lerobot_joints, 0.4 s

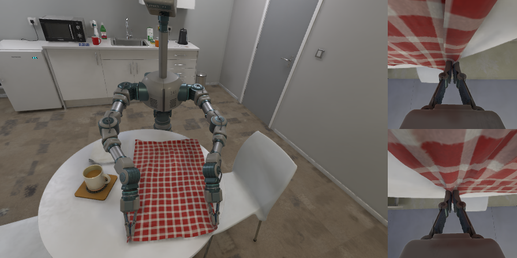R joints 94 15 -94 43 -120 43 -137, 846 -165 773, 71 0 -71, 0 100 0, 2. L joints 93 16 -91 42 59 -44 39, 848 190 774, 70 1 -71, 1 100 2, 3. Torso joints 203. Base. Camera 1241 -56 1562, -79 20 -57, 18 98 10
{"right_j1.pos": 93.9, "right_j2.pos": 14.5, "right_j3.pos": -93.9, "right_j4.pos": 42.7, "right_j5.pos": -119.9, "right_j6.pos": 43.3, "right_j7.pos": -136.8, "right_grip.pos": 3, "left_j1.pos": 93.0, "left_j2.pos": 16.4, "left_j3.pos": -91.1, "left_j4.pos": 42.4, "left_j5.pos": 59.5, "left_j6.pos": -43.8, "left_j7.pos": 39.0, "left_grip.pos": 3, "t1.pos": 203.1, "forward.pos": 0.0, "left.pos": 0.0, "turn_left.pos": 0.0}

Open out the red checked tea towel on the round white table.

{"right_j1.pos": 93.9, "right_j2.pos": 14.9, "right_j3.pos": -93.8, "right_j4.pos": 42.7, "right_j5.pos": -119.5, "right_j6.pos": 43.2, "right_j7.pos": -137.5, "right_grip.pos": 28, "left_j1.pos": 93.0, "left_j2.pos": 16.9, "left_j3.pos": -90.9, "left_j4.pos": 42.7, "left_j5.pos": 59.7, "left_j6.pos": -43.8, "left_j7.pos": 38.5, "left_grip.pos": 27, "t1.pos": 203.1, "forward.pos": 0.0, "left.pos": -0.1, "turn_left.pos": 0.0}
